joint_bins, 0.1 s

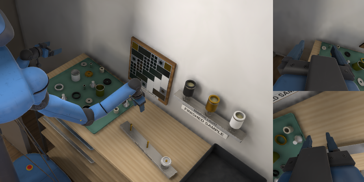R joints 15 34 81 0 -102 -6, 645 -367 87, 22 -5 -97, -15 -99 2, 50. L joints 7 -11 143 0 -60 0, 517 273 233, 94 12 -32, 13 -99 0, 94. Torso joints 680. Base. Camera -368 -1126 1573, 54 42 -73, 68 -73 8

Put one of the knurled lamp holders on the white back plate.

120 132 119 128 130 131 136 128 128 128 128 128 128 255 128 128 128 128
